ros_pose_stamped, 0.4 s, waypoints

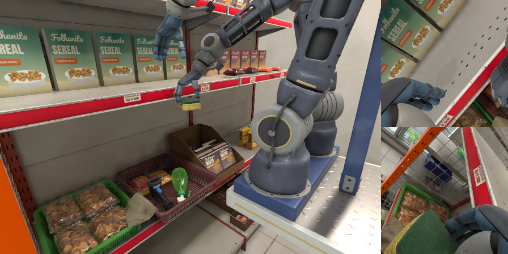R 554 115 1143, 0 0 -100, 46 89 0, 46, tips 13 8 105, 18 66 106, 3 66 105, -11 67 103. L 525 200 1301, 0 0 -100, -100 0 0, 81, tips 13 10 103, 18 -89 104, 3 -89 105, -11 -90 102. Camera 26 607 1281, 69 -65 -31, -69 -72 -4
right_pose: {position: {x: 0.5542, y: 0.1150, z: 1.1426}, orientation: {x: 0.237, y: 0.971, z: 0.001, w: 0.001}}
right_gripper: {position: 0.0458}
right_thumb: {thumb_x: 0.0131, thumb_y: 0.0081, thumb_z: 0.1047}
right_index: {index_x: 0.0177, index_y: 0.0665, index_z: 0.1059}
right_middle: {middle_x: 0.0033, middle_y: 0.0664, middle_z: 0.1054}
right_ring: {ring_x: -0.0107, ring_y: 0.0670, ring_z: 0.1025}
left_pose: {position: {x: 0.5252, y: 0.2003, z: 1.3014}, orientation: {x: 0.707, y: -0.707, z: -0.001, w: 0.001}}
left_gripper: {position: 0.0806}
left_thumb: {thumb_x: 0.0126, thumb_y: 0.0103, thumb_z: 0.1033}
left_index: {index_x: 0.0178, index_y: -0.0890, index_z: 0.1043}
left_middle: {middle_x: 0.0034, middle_y: -0.0895, middle_z: 0.1053}
left_ring: {ring_x: -0.0106, ring_y: -0.0901, ring_z: 0.1021}

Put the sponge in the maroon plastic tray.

right_pose: {position: {x: 0.5544, y: 0.1151, z: 1.1034}, orientation: {x: 0.237, y: 0.971, z: 0.001, w: 0.001}}
right_gripper: {position: 0.0307}
right_thumb: {thumb_x: 0.0125, thumb_y: 0.0146, thumb_z: 0.1045}
right_index: {index_x: 0.0177, index_y: 0.0624, index_z: 0.1055}
right_middle: {middle_x: 0.0033, middle_y: 0.0648, middle_z: 0.1052}
right_ring: {ring_x: -0.0106, ring_y: 0.0648, ring_z: 0.1023}
left_pose: {position: {x: 0.5259, y: 0.2003, z: 1.2619}, orientation: {x: 0.707, y: -0.707, z: 0.000, w: 0.000}}
